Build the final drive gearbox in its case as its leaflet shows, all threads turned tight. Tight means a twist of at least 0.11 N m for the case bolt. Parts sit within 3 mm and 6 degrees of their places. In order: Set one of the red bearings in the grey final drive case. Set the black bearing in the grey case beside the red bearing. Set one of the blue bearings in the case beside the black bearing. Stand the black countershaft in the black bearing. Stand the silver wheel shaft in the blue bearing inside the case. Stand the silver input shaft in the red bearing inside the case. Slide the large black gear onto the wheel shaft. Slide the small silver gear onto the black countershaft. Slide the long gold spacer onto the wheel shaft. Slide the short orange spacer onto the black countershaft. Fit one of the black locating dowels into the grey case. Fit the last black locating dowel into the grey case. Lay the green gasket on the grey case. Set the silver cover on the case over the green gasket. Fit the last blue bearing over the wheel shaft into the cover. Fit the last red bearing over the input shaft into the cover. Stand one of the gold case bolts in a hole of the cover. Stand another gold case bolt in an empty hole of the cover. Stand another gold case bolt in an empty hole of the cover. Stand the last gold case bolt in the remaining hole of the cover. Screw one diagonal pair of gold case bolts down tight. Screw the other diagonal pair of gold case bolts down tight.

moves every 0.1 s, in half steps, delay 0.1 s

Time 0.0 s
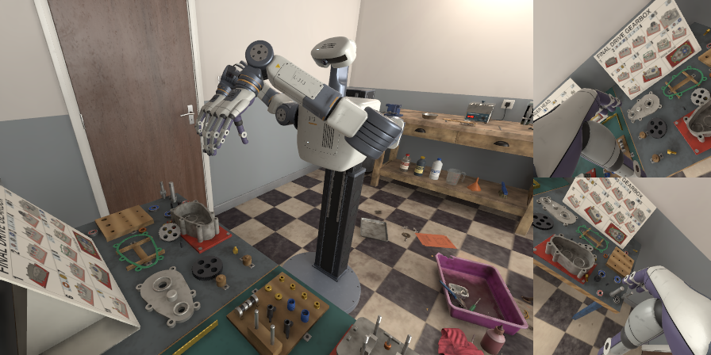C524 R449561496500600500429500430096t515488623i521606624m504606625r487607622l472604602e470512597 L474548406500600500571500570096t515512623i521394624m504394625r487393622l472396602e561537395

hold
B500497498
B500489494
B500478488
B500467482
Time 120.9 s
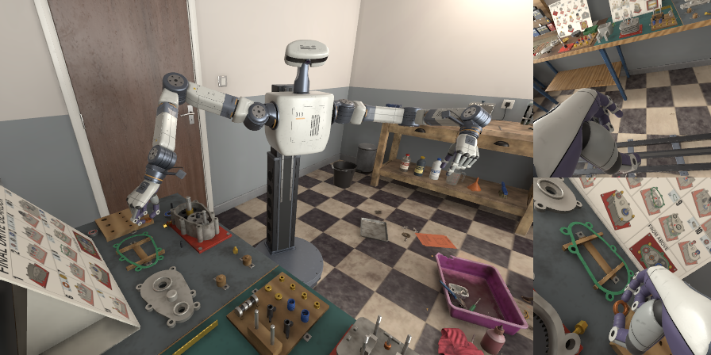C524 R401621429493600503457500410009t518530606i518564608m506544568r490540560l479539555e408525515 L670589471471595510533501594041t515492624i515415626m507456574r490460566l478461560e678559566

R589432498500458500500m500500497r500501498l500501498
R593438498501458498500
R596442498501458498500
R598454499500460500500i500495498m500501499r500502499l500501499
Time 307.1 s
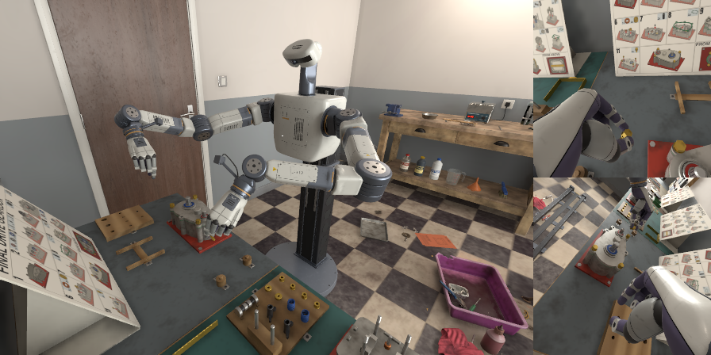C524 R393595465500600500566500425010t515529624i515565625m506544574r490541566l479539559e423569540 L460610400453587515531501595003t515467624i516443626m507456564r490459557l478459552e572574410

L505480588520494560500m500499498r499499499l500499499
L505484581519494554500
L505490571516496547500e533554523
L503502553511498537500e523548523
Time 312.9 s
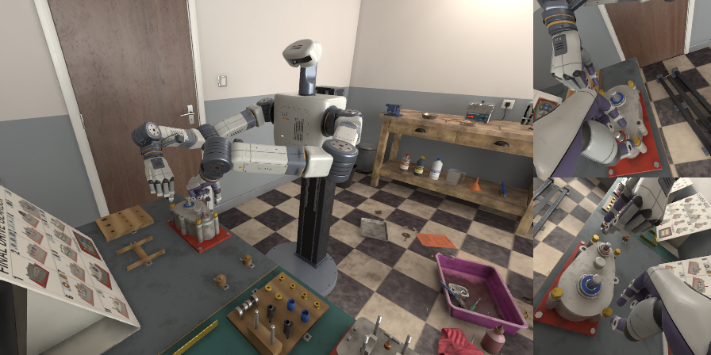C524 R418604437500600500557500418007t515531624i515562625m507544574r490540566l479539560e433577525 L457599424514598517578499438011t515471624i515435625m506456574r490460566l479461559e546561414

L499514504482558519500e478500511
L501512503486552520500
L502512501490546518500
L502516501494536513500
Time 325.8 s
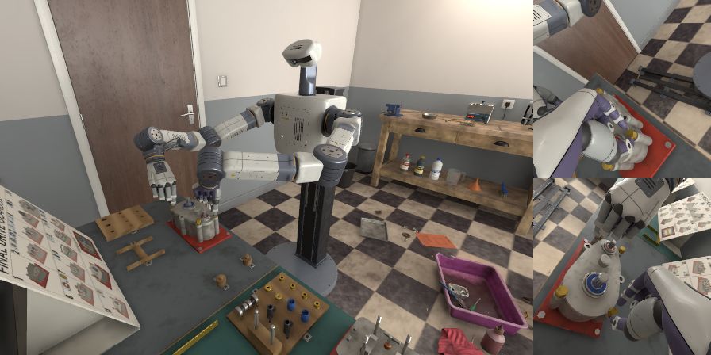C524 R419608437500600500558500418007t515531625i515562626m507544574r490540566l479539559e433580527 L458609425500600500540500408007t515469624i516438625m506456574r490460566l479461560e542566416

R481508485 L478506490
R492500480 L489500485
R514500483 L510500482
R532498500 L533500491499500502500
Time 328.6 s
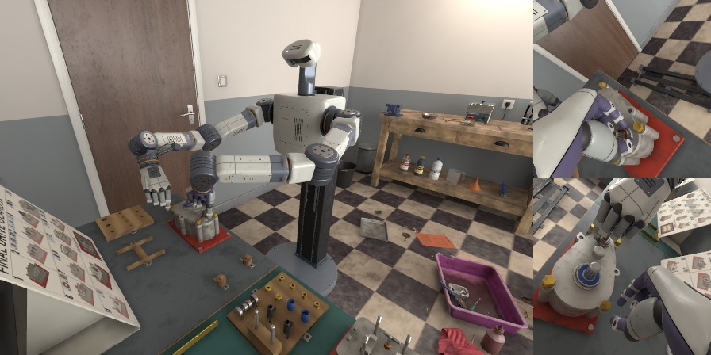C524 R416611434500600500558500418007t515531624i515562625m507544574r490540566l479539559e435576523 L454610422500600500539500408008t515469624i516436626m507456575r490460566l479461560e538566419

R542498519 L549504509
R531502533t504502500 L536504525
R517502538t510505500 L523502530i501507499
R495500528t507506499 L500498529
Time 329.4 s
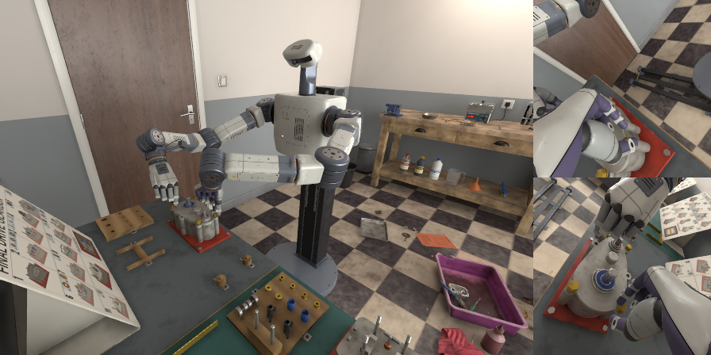C524 R417610439500600500558500419009t516531624i516567626m507544574r490540566l479539559e433581528 L457610427500600500540500408011t524472625i516438626m506456574r490460566l479461560e541567417

R486502471i499495499 L470502465t492496499
R505494489 L496504473t495495499
R517476504 L525500481t498499500
R516468509 L545502494t499500500e546502476
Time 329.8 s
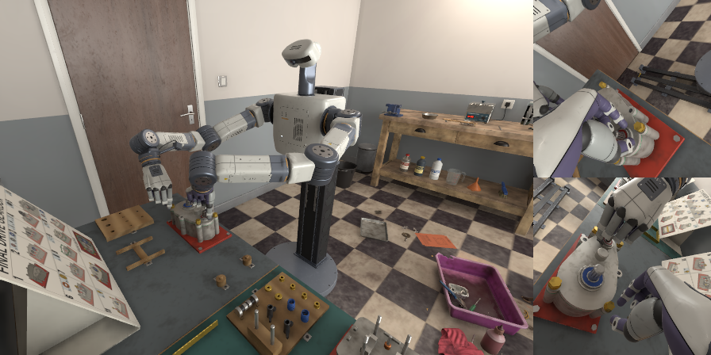C524 R416609436500600500558500418007t515531624i515562625m507544574r490540566l479539560e434578525 L454610422500600500539500408008t515468624i516436626m507456575r490460566l478461560e537566419

R509470501 L548506508e554502474
R501482498 L531504521
L513502523
L493488514i500505499
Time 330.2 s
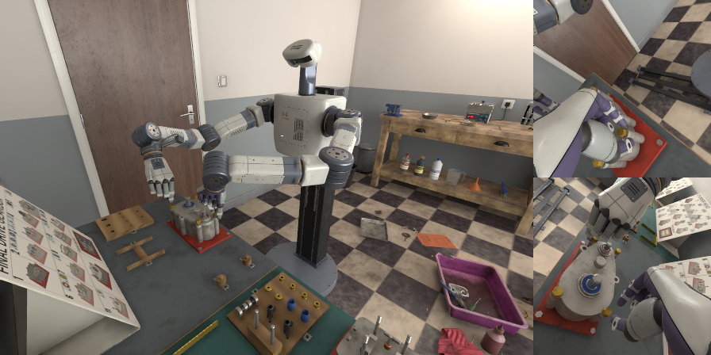C524 R418604437500600500558500418007t515531624i515562625m507544574r490540566l479539559e433577526 L461611425500600500540500408008t515469625i515437626m507456574r490460566l479461560e547567414

L482478502i500501500
L477470491
L477470491i500499500
L486480495
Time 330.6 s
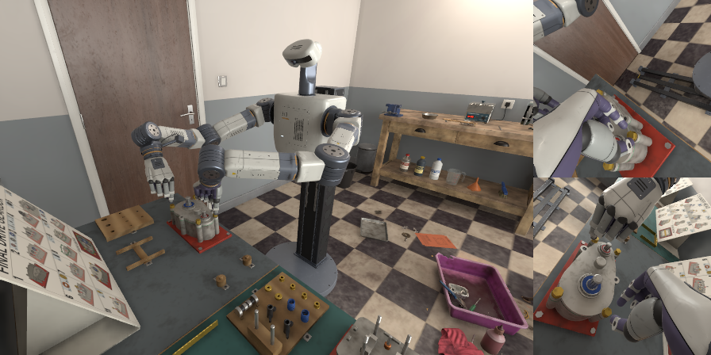C524 R417604437500600500558500418007t515531624i515562625m507544574r490540566l479539559e433577526 L457606425500600500540500408007t515469625i515438626m506456574r490460566l479461560e543565416

L496492499
hold
hold
R502506501500532500500 L504514501
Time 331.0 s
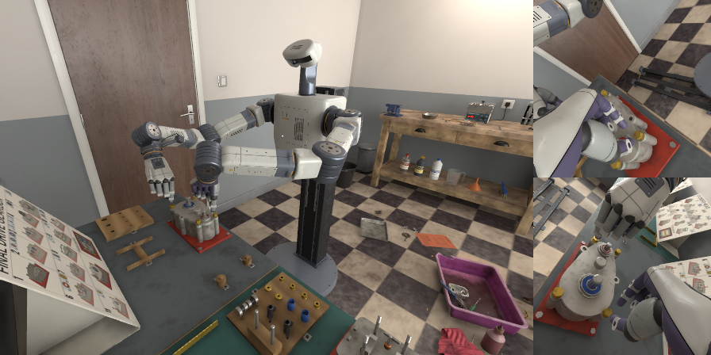C524 R418604437500600500558500418007t515531624i515562625m507544574r490540566l479539559e433577526 L456604424500600500539500408007t515469625i515438626m506456574r490460566l479461560e541564417

R503514502500562500500 L509526501
R505520506500576500500 L509532501
R506518502500572500500e491536545 L500526500
R504520501498548499500e495524528 L487516494
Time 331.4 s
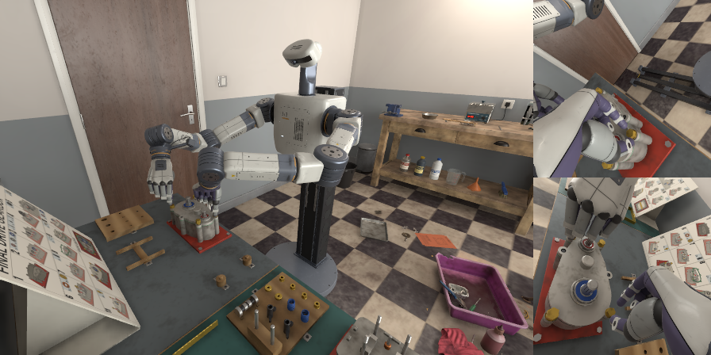C524 R418607437500600500520500402007t515531624i515562625m507544574r490540566l479539559e431585533 L458609424500600500539500408007t515469625i515438626m506456574r490460566l479461560e543566416

R498522499 L476506489
R483518500500504500500 L487500484
R473508496 L510500482
R485498487 L532500493
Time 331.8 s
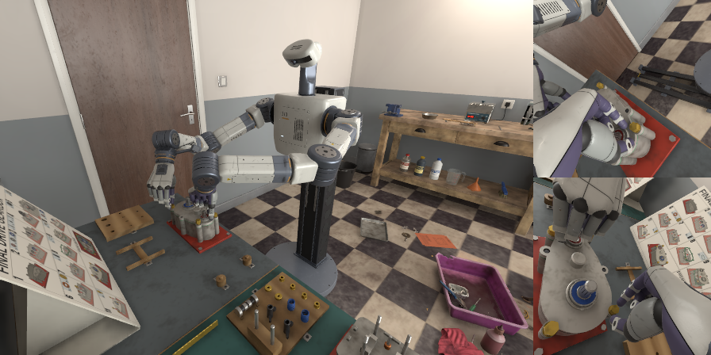C524 R415611437500600500505500400007t515531624i515562625m507544574r490540566l479539559e431587536 L456610422500600500539500408008t515469625i515437626m506456575r490460566l479461560e540566418

R506498477 L543502508e547502477
R529500483 L539502524
R544498496 L525502531i501508498
R548500511t503502500 L499500530
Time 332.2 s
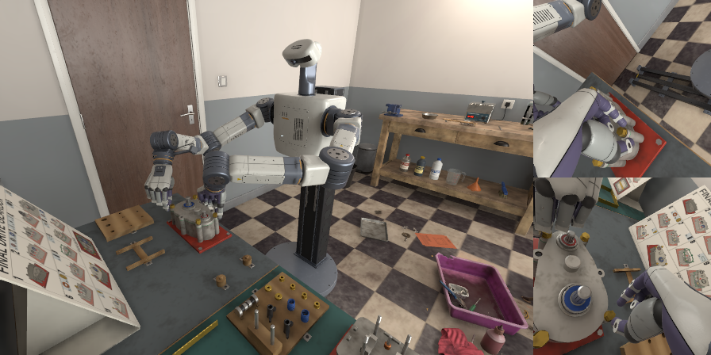C524 R418610435500600500505500400010t510528624i515562625m507544574r490540566l479539559e432587534 L462611425500600500540500408008t515469625i515436626m506456574r490460566l479461560e547567414

R536502522t508506500 L475500522i500501500
R508502527t506507500 L460500502
R481502528t501502500 L455500488
R463502518t499500500 L461500476
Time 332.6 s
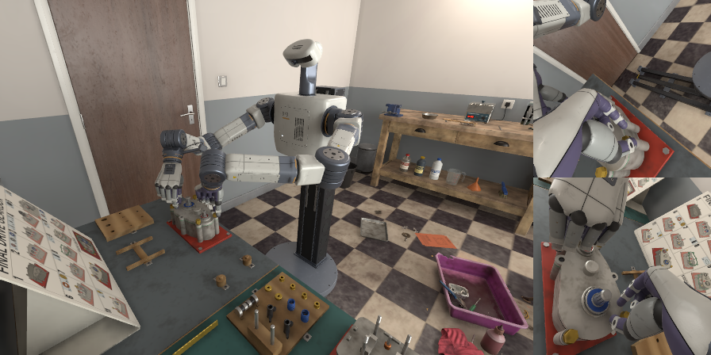C524 R423610439499600500505500400006t516532625i515562625m507544574r490540566l479539559e431590538 L457611427500600500540500408010t521472625i515438626m506456574r490460566l479461560e544567416

R451502505 L474500470t494495499
R452500489 L501502470
R464502478i500497499 L524502480
R494500469 L542504492
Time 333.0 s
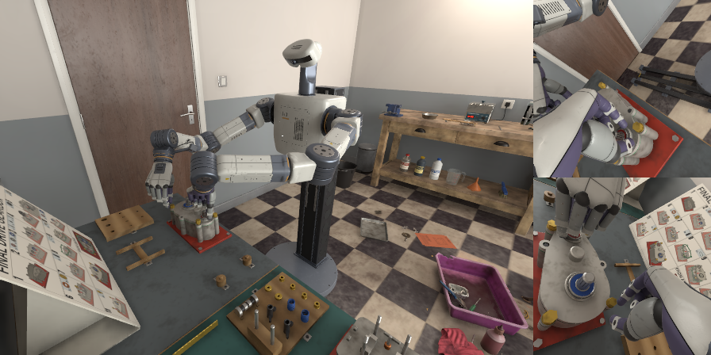C524 R414611439500600500505500400007t515531625i515563626m507544574r490540566l479539559e430588538 L454610422499600500539500408008t514469625i515436626m507456575r490460566l479461560e538566419

R520500468 L549506507t501500500e552504473
R540500481 L539504524
R547498498 L526502533
R546498514 L499500530i501505499
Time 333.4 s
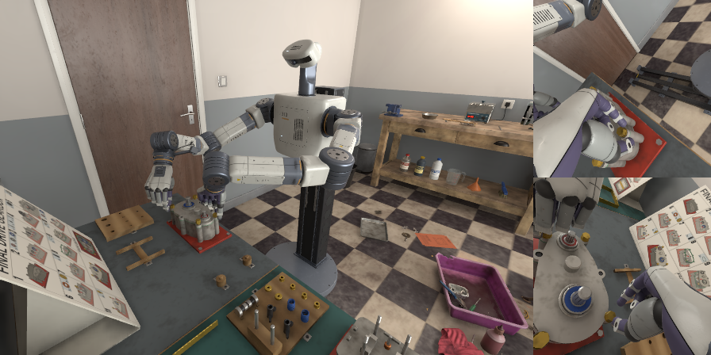C524 R418611434499600500505500400009t508529624i515562625m507544574r490540566l479539559e432587534 L462611425500600500540500408008t515469625i515436626m506456574r490460566l479461560e547567414

R539500522t510504500 L476498520i500501500
R511500527t509507499 L462500503
R481502528t502502499 L456500487
R462502517t499500500 L467500477t496499500
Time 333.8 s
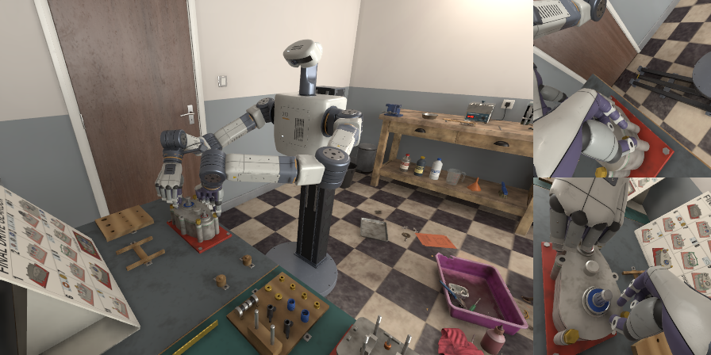C524 R422610440499600500505500400006t517532624i515562625m507544574r490540566l479539559e431591539 L456611426500600500540500408011t522473625i515438626m506456574r490460566l479461560e541567417

R452502503 L483498476t492496499
R452502489 L505490486t496496499
R463504480i500495499 L516478499t499499499
R495500468 L514470505t501500500
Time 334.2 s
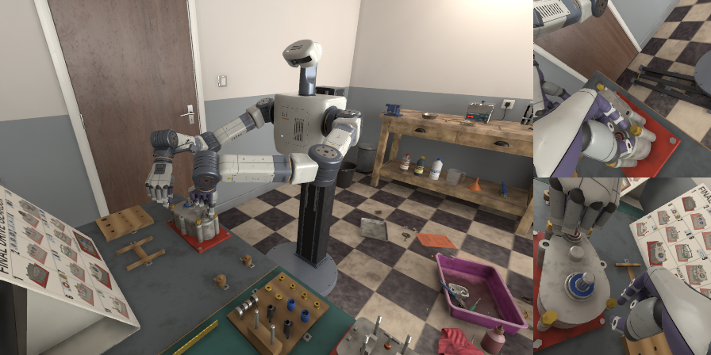C524 R414611439500600500505500400007t515531624i515563625m507544574r490540566l479539559e430589538 L455609424500600500540500408007t514469624i515438626m506456574r490460566l479461560e539566418

R521498466 L508468503
R539500478 L503480499
R544500496
R543500515 L500500500
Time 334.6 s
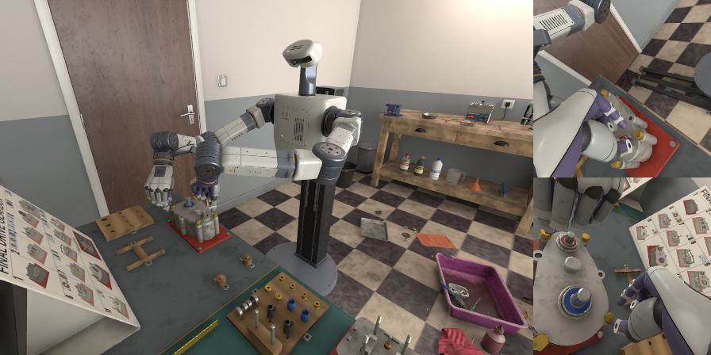C524 R418611434499600500505500400010t508528624i515562625m507544574r490540566l479539559e432587533 L456604424500600500540500408007t515469625i515438626m506456574r490460566l479461560e541564417

R540500527t511504500
R518498534t513507499
R493502534t506504500
R461500524t500501500
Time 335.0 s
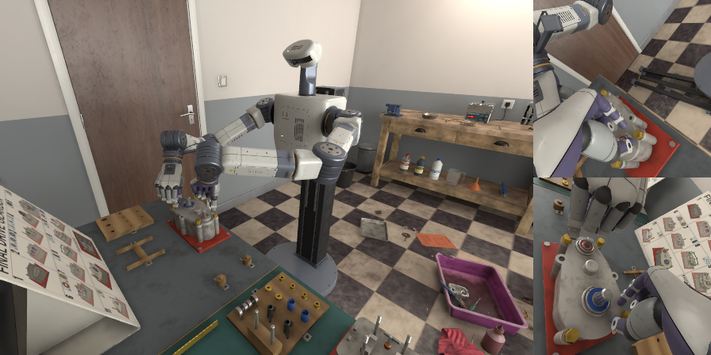C524 R423611439499600500505500400007t517532624i515563625m507544574r490540566l479539559e431591538 L457604424500600500540500408007t515469625i515438626m506456574r490460566l479461560e541564417

R452502506t498499500
R456502487t498499500
R468500476
R497488479t499500500i500495499
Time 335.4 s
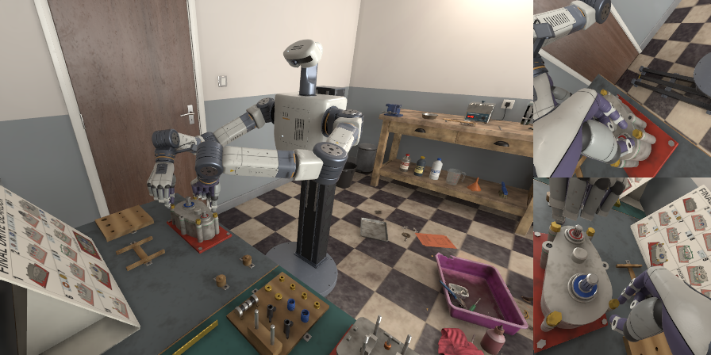C524 R416611439500600500506500400008t516531624i515564626m507544574r490540566l479539559e430589539 L457604424500600500540500408007t515469625i515438626m506456574r490460566l479461560e541564416

R517476492500494500500i500499500
R522480500500468500500
R514490500500442500500
R501486496500426500500
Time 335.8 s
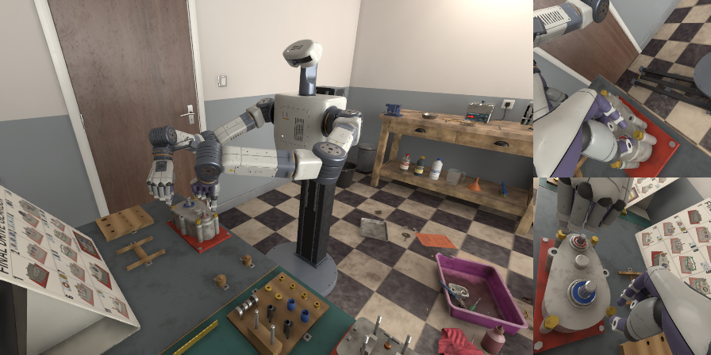C524 R418607438500600500520500402007t515531624i515562625m507544574r490540566l479539559e431586535 L457604424500600500539500408007t515469625i515438626m506456574r490460566l479461560e541564417

R495478494500428500500
R496480495500452500500
R501492498500482500500
hold
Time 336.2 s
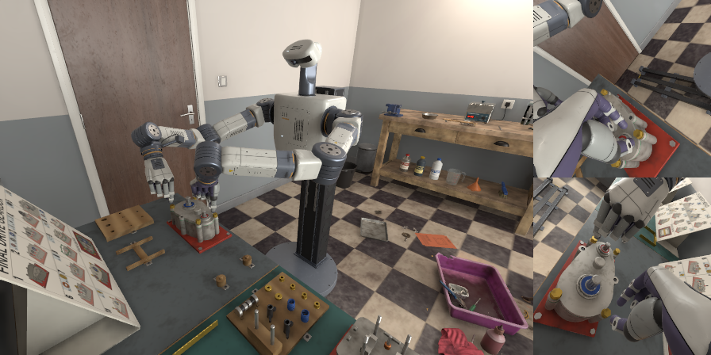C524 R418604436500600500558500418007t515531624i515562625m507544574r490540566l479539559e433576525 L457604424500600500539500408007t515469625i515438626m506456574r490460566l479461560e541564417

hold
hold
hold
hold
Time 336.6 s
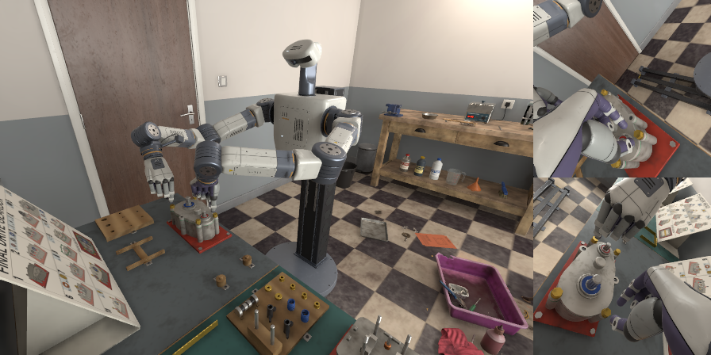C524 R418604437500600500558500418007t515531624i515562625m507544574r490540566l479539559e433576525 L456604424500600500539500408007t515469625i515438626m506456574r490460566l479461560e541564417

R500502500
hold
hold
hold
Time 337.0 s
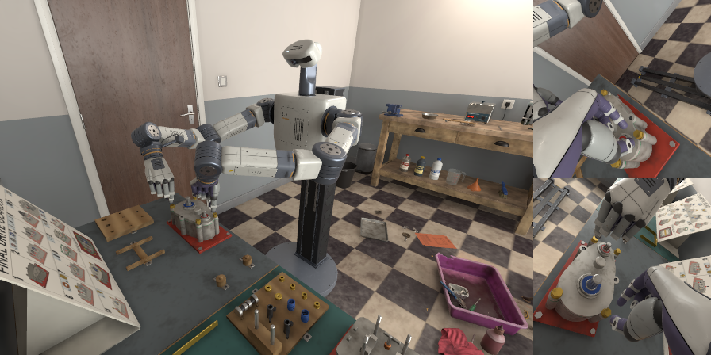C524 R418605437500600500558500418007t515531624i515562625m507544574r490540566l479539559e433577525 L456604424500600500539500408007t515469625i515438626m506456574r490460566l479461560e541564417

L503514502e504502498
L508526506e508510496
L508532503e509514497
L500528500e504510501
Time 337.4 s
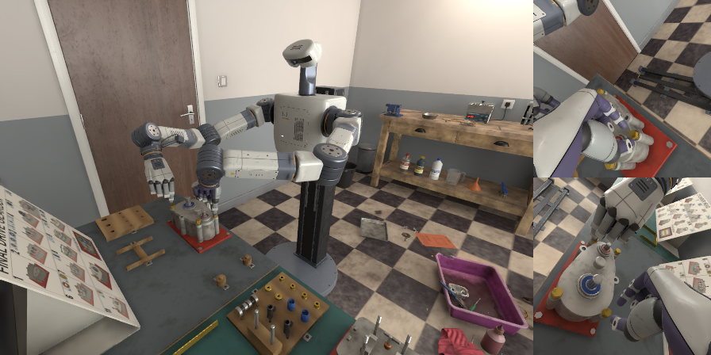C524 R418604437500600500558500418007t515531624i515562625m507544574r490540566l479539559e433577525 L458608425500600500539500408007t515469625i515438626m506456574r490460566l479461560e542565416

L486516495
L476506489
L488500482
L510500482
